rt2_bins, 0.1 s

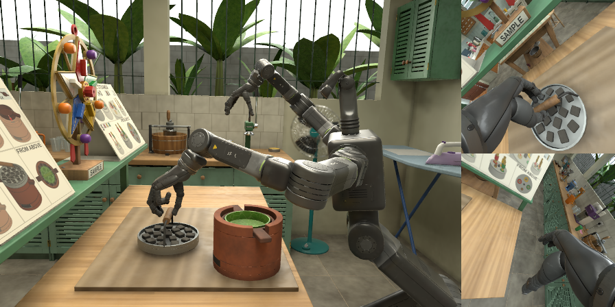R 518 -200 354, 0 0 -100, 100 0 0, 96, tips 15 -12 123, 21 106 124, 4 106 125, -13 107 122, -28 104 102. L 536 476 110, 0 0 -100, -95 -32 0, 24, tips 15 -28 125, 24 -66 126, 6 -67 125, -10 -41 66, -22 -39 60. Base. Camera 104 1332 442, 28 -95 -17, -96 -29 3

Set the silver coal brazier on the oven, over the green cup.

0 128 128 128 128 128 128 0 128 128 128 128 128 128 128 128 128 128 128 128 128 128 128 128 128 126 128 128 128 214 128 129 128 128 129 128 128 129 128 128 128 128 128 128 128 128 128 128
